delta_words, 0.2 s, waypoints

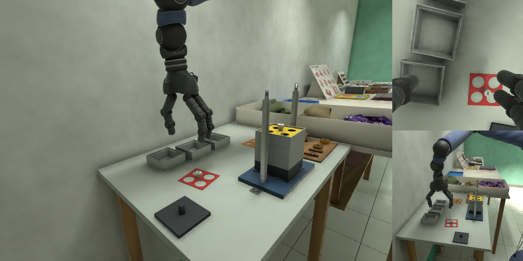R -39 173 570, 7 100 5, 78 -3 -62, 108, tips 0 -66 177, 15 65 179, -15 64 178. Camera 286, -2 29 96, 100 6 0

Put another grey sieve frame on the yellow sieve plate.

R left 43 down 24 away 13 tipaway 1 cw 4 open 1t500500500i500500500m500500500
